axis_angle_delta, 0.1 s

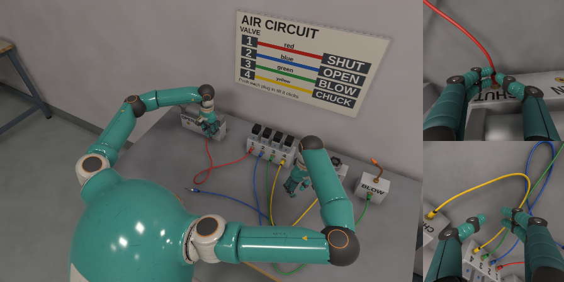R 440 -379 131, 0 0 -100, -83 56 0, 25, tips 0 -22 145, 12 20 147, -12 20 146. L 586 95 70, -1 0 -100, 15 99 0, 3, tips 0 12 143, 12 -9 145, -12 -9 145. Base. Camera -202 -439 1015, 58 38 -72, 52 -86 -4

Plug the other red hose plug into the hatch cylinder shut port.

right position: -2.1 5.7 -0.5; rotation: 0.10 0.03 0.99 7.0; gripper: 2.5; thumb: 0.0 0.0 0.0; index: 0.0 0.0 0.0; middle: 0.0 0.0 0.0
left position: -3.3 1.4 3.8; rotation: 0.00 0.00 -1.00 6.0; gripper: 2.5; thumb: 0.0 1.0 0.2; index: 0.0 -1.1 0.2; middle: 0.0 -1.2 0.1
base: 0.0 0.0 0.0
